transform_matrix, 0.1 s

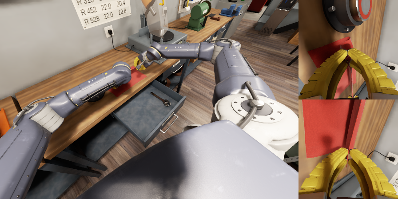R 712 -391 970, 66 20 -72, 69 22 69, 1. L 659 -154 973, 69 14 -71, 70 15 70, 0. Camera 80 -44 1477, 49 -36 -79, -59 -81 0
right matrix: -0.301 0.686 0.663 0.712 0.954 0.224 0.202 -0.391 -0.010 0.693 -0.721 0.970; gripper: 0.001
left matrix: -0.204 0.696 0.688 0.659 0.979 0.151 0.138 -0.154 -0.008 0.702 -0.712 0.973; gripper: 0.000

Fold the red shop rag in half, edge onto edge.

right matrix: -0.299 0.626 0.720 0.685 0.954 0.198 0.225 -0.396 -0.002 0.754 -0.657 0.949
left matrix: -0.208 0.637 0.742 0.633 0.978 0.135 0.158 -0.158 0.000 0.759 -0.651 0.951
